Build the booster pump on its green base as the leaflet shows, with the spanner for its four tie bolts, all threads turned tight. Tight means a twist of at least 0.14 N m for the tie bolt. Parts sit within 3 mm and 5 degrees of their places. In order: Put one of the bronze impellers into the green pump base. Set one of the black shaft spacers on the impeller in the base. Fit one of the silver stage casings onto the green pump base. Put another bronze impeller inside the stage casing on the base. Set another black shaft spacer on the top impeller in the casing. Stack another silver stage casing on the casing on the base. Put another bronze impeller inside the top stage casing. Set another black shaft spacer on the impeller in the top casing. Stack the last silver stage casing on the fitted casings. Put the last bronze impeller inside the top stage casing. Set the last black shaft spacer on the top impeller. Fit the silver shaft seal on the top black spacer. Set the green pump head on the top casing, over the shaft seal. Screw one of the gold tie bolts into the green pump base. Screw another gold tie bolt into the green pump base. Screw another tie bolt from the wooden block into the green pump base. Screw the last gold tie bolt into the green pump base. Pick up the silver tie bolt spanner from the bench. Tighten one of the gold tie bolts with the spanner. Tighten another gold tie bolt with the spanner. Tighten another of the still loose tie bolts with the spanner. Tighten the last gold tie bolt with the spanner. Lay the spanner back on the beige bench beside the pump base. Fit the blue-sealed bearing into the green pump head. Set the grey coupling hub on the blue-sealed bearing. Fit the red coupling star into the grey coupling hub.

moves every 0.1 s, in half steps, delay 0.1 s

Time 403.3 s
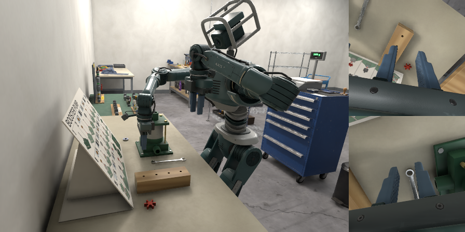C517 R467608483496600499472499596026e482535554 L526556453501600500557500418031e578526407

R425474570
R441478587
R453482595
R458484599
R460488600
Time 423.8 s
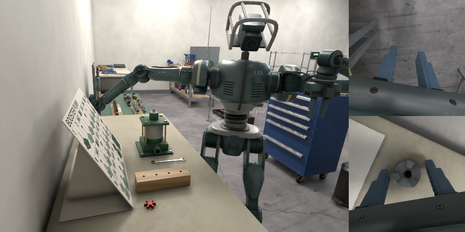C517 R383625528471587459417499556058e458534564 L642556456500600500600500507031e709527478

hold
R500502500500500500460
R500502500500500500460
R500500500500500500460
R500498500500500500460
R500500500500500500460
R500500500
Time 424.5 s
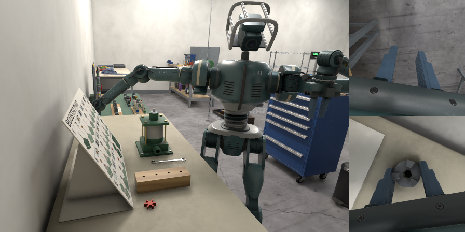C517 R383625528471587459417499556039e458534564 L642556456500600500600500507031e709527478

R500490500
R500470500
R503444501500498500500
R505420502500496500500
R509402500500494500500
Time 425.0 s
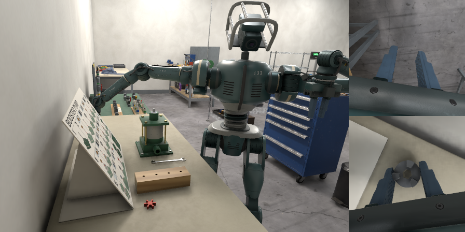C517 R383619528471587459417499556039e458530566 L642556456500600500600500507031e709527478

R513394498500492500500e521440539
R514390497500490500500
R514390497499488498500
R514388497499488498500
R514390497497490499500
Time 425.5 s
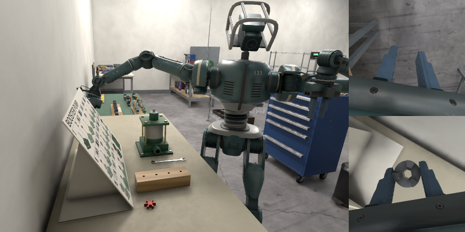C517 R386591528475587457413498549039e464514575 L642556456500600500600500507031e709527478

R515390499498490501500
R517390498500488500500
R522392496500482500500
R535396494500474500500
R557414494500460500500
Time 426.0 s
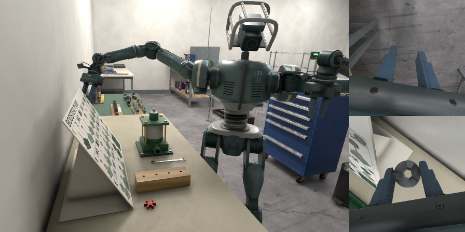C517 R391561527480587455408499538039e471501578 L642556456500600500600500507031e709527478

R579440492499444498500e520494528
R591468491499434498500
R594494491499432498500
R598512494500430500500
R598522494500430500500
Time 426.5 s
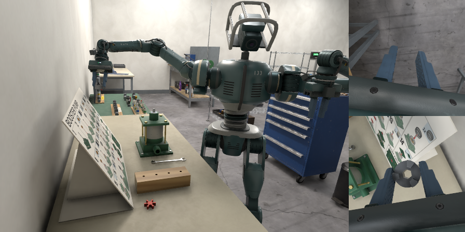C517 R412548525505587451401499489039e476498585 L642556456500600500600500507031e709527478

R598526496499430498500
R597526497499430498500
R595526498500430500500e500516513
R593526499500432500500e498516510
R593524499500432500500e497510504
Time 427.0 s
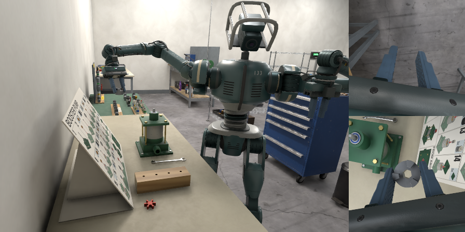C517 R438554524534587464428499431039e478501590 L642556456500600500600500507031e709527478

R593524499502432499500e496510500
R591524500502430499500
R589524500499430498500
R588524501499432498500
R585524500500434500500
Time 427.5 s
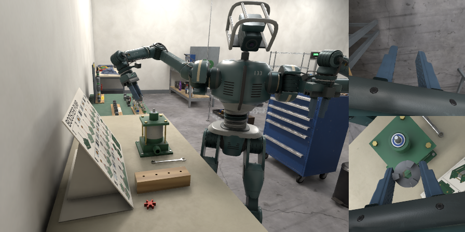C517 R463561524549587493485500401039e476504590 L642556456500600500600500507031e709527478

R572520500500444500500
R554514500500460500500
R531508500500476500500
hold
hold
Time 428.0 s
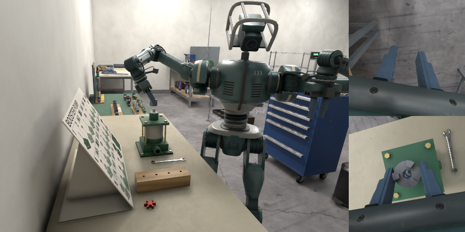C517 R480566525546587515530501405039e473506587 L642556456500600500600500507031e709527478

hold
hold
hold
R499498498
hold
hold
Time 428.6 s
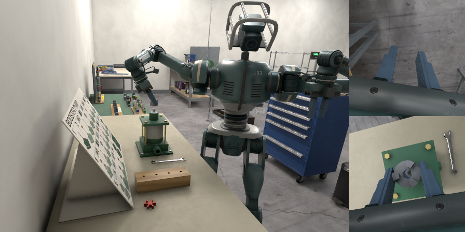C517 R480566524546587515530501405039e473506587 L642556456500600500600500507031e709527478

hold
R500510500
R500520500499498498500
R500524500
R500520500
R500518500
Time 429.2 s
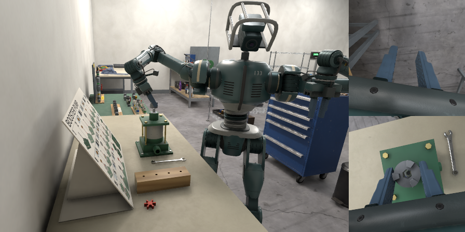C517 R480569524547587516531500405039e472507586 L642556456500600500600500507031e709527478

R500518500
R500518500
R499516498e495510498
R499510498
hold
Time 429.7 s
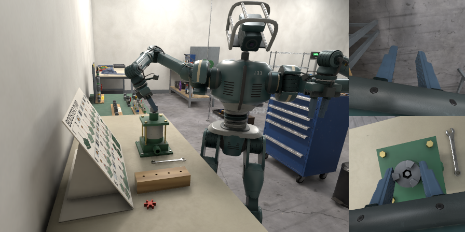C517 R480574524547587516531500405039e471508586 L642556456500600500600500507031e709527478

hold
R497500499501500502519
hold
R500500500
hold
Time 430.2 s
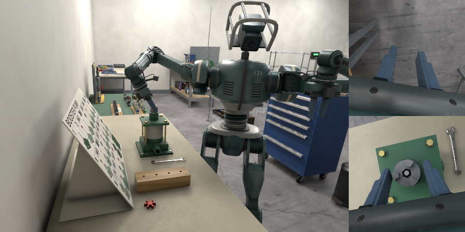C517 R480575524547587516531501405055e471508585 L642556456500600500600500507031e709527478

R500498500
R490484498
R480466492499498498500
R471448483497492499500
R468444471494482501500
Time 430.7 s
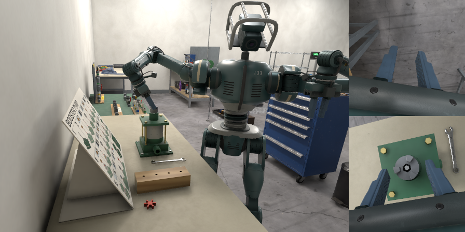C517 R477570523547587516532500405058e471508585 L642556456500600500600500507031e709527478

R479472452491462504500
R496508437486444507500
R506530430483436506500
R509538433483434506500
R511538432481432507500
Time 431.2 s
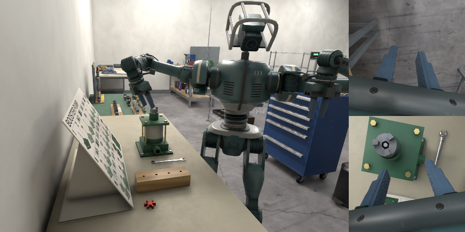C517 R474568508534591524570493429058e461520572 L642556456500600500600500507031e709527478

R512538429481432507500
R509538428481434507500
R509538428481436507500
R511536428481434507500e502550428
R511536428484434508500e504528436
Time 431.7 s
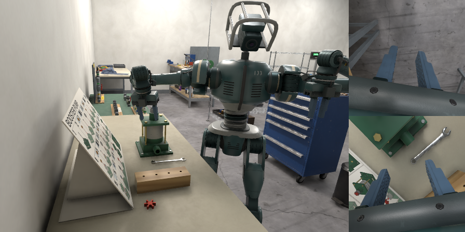C517 R476578489512597523599491486058e456542550 L642556456500600500600500507031e709527478

R511536428484434508500e506512439
R510538426486432507500e507510443
R510536426488432508500e510510444
R513536427491432509500e514512442
R513536427493432508500e515514446
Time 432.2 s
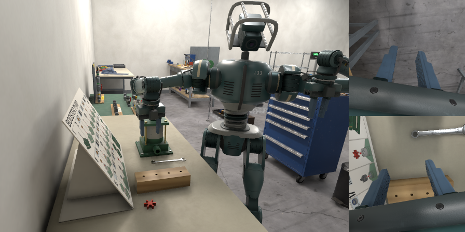C517 R479588469494599513588500548058e458547533 L642556456500600500600500507031e709527478

R513536427495430507500
R511536428497430508500
R512536425498432510500
R512536425498432510500
R513536427501430511500
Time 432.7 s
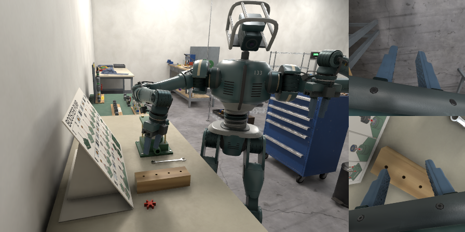C517 R482598449481598502541506591058e464551517 L642556456500600500600500507031e709527478

R515534426502430513500
R515534426501432511500
R515536426501432511500
R515536426501432511500
R515534426501432511500
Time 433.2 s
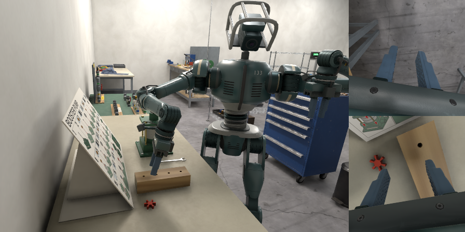C517 R486607429473596489478505597058e472554505 L642556456500600500600500507031e709527478

R516534428501434511500
R514528442500446509500
R509520460501462506500
R504508480500480504500
hold
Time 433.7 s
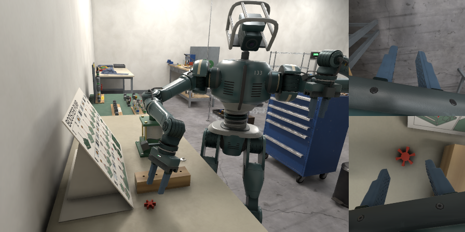C517 R489614414473594477435500576058e479555496 L642556456500600500600500507031e709527478

R500500500
hold
R500502500
R496512496
R491524491501500497500
R485534487
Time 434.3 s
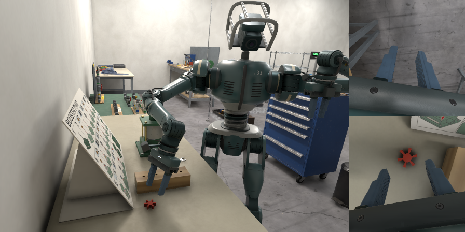C517 R489615413473593477434500575058e480556495 L642556456500600500600500507031e709527478

R482538487
R484536490
R489530492
R492522493
R493518495
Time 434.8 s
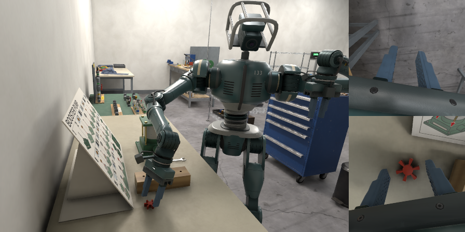C517 R485624410474594477434500575058e483559494 L642556456500600500600500507031e709527478

R496510497
R500504500
hold
hold
R500500500500500500478
hold
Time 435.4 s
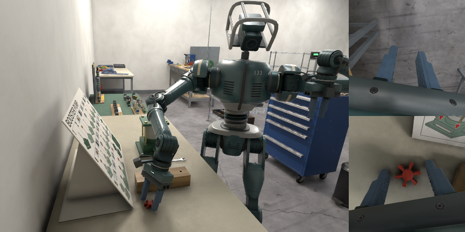C517 R484627409474594477434500575058e484560493 L642556456500600500600500507031e709527478

hold
hold
hold
hold
R500490500
R500472500500502500500
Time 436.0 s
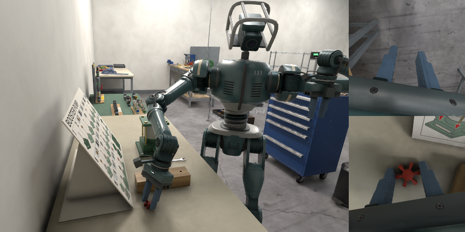C517 R484627409474594477434500575039e484560493 L642556456500600500600500507031e709527478

R498450510499512498500
R498432528500528496500
R496426546498544492500
R496430560497556490500
R495434567497564490500
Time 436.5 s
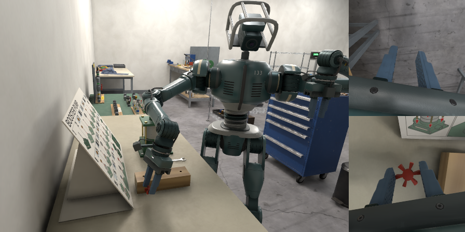C517 R484613415473594481450503586039e478555496 L642556456500600500600500507031e709527478

R493436568499568489500
R494438570499568489500
R496436569499566489500
R496436569497568490500
R495436567497568490500
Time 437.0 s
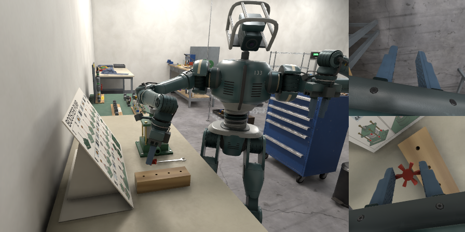C517 R483596433475597494508508599039e470550505 L642556456500600500600500507031e709527478

R497434566497566490500e471458537
R497434566498568487500e470444539
R498436568498568487500e473456545
R498440568499568489500
R499446565499566489500
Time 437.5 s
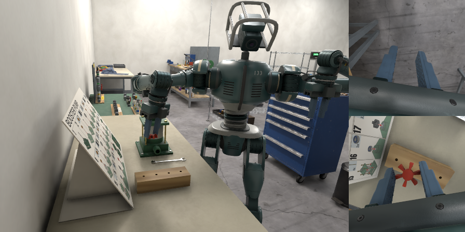C517 R482578451484599504566508575039e463540516 L642556456500600500600500507031e709527478

R499454565499566489500
R500462567502566490500
R499468565505568491500
R498474563505568491500
R497480566505566493500
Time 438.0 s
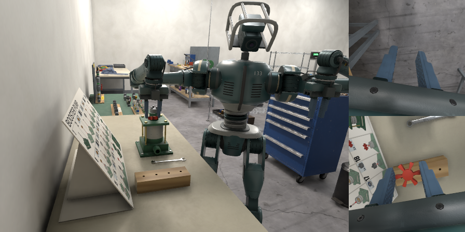C517 R482566469498600509598500522039e458537529 L642556456500600500600500507031e709527478

R499486565505566493500
R498490563505568493500
R498496563507566492500
R498500563509566491500
R498500563510566493500
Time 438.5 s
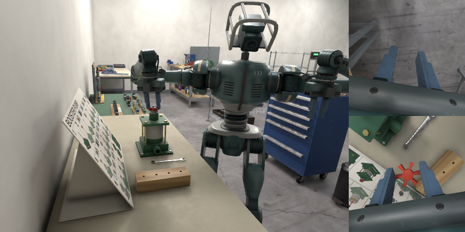C517 R481563487511599511592494460039e456534548 L642556456500600500600500507031e709527478

R500502563508566494500
R500502563508566494500
R497502562507566492500
R497502562509566491500
R497504562509566491500e538486586
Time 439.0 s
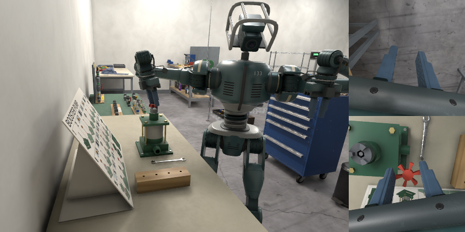C517 R481563504524597506550493414039e460530571 L642556456500600500600500507031e709527478

R497504562508566494500
R496502560508566494500
R495502554508558494500
R496502542506546495500
R498502528504530496500
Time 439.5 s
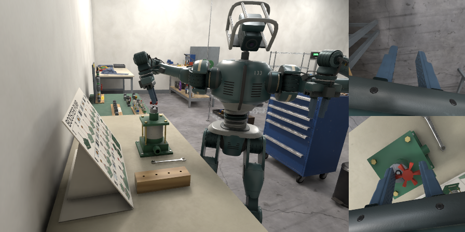C517 R481564520531595496492498400039e473526594 L642556457500600500600500507031e709527478

R499500512502514499500
R499500503
hold
hold
R500510500500496500500
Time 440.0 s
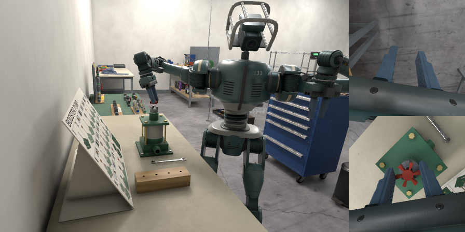C517 R480564523532594493478500402039e477524599 L642556456500600500600500507031e709527478

R500518500
R500518500500496500500
R498514501
R500510500e499504498
R500510500e498506496
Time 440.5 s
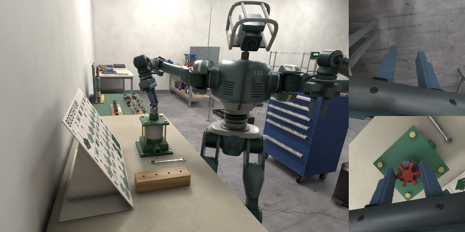C517 R480568524532594494481501402039e477524599 L642556456500600500600500507031e709527478

hold
hold
hold
R499502498
R500496500502500499500
R500492500
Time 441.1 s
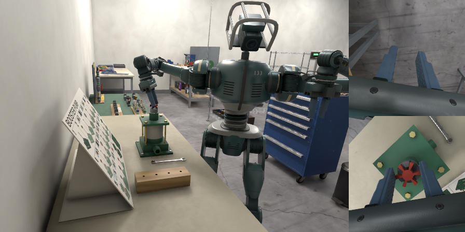C517 R480568523533594494481501402039e477525599 L642556456500600500600500507031e709527478

R500490500
hold
R500498500499500498500
hold
hold
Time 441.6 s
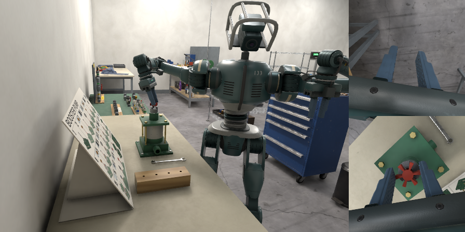C517 R480567523533594495481501402039e476525599 L642556456500600500600500507031e709527478

R502504499
R502508499
R500512500
R500512500
hold
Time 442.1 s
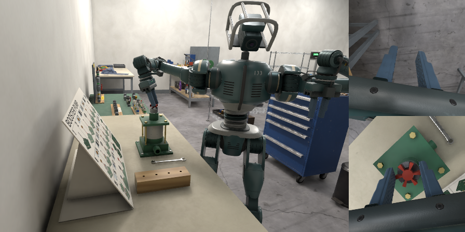C517 R480569523534594495481501402039e476525599 L642556456500600500600500507031e709527478

hold
R500500500498500501500
hold
hold
R500506500
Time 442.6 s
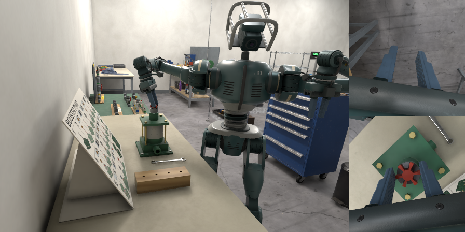C517 R481569523533594494481500402039e477525599 L642556456500600500600500507031e709527478

R500512500
hold
hold
hold
R500500500500500500511
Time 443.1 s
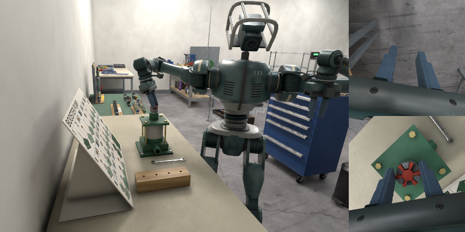C517 R481571523533594494481500402039e477525599 L642556456500600500600500507031e709527478

hold
hold
hold
R496492500
R492476502
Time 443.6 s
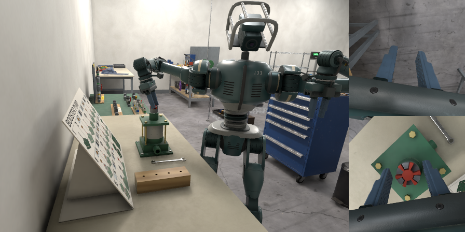C517 R480571523533594494481500402050e477525599 L642556456500600500600500507031e709527478

R486456503e494502492
R477438503
R469428504501496502500e492478488
R461422506501490506500e496448484
R453420503501484511500e499434480
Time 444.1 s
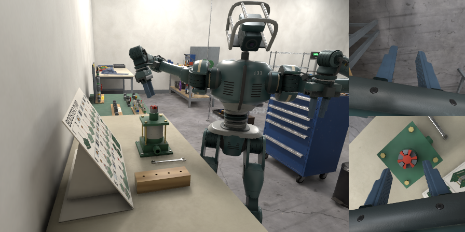C517 R474556524532595495483500402050e475523597 L642556456500600500600500507031e709527478

R444416503501480515500e501430475
R442418504501476515500e506428472
R446424504501478515500e516424474
R456438502500482513500e520428477
R470456502500486509500e521444483
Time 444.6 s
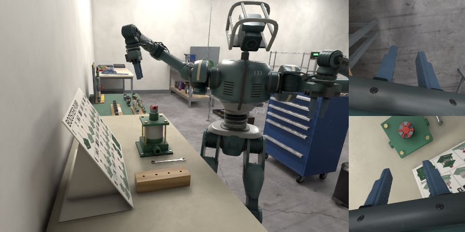C517 R460534525519598501502501400050e477504591 L642556456500600500600500507031e709527478

R480476501500492504500e515464490
hold
hold
hold
R500500500
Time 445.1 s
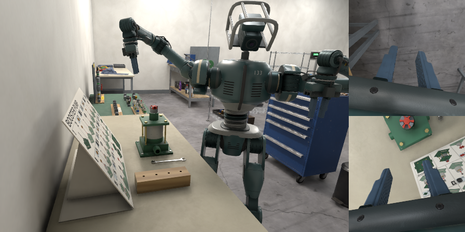C517 R457529525516599502507501400050e480496588 L642556456500600500600500507031e709527478

hold
hold
hold
hold
hold
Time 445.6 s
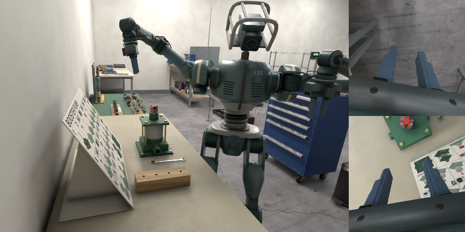C517 R457529525516599502507501400050e480496588 L642556456500600500600500507031e709527478

done
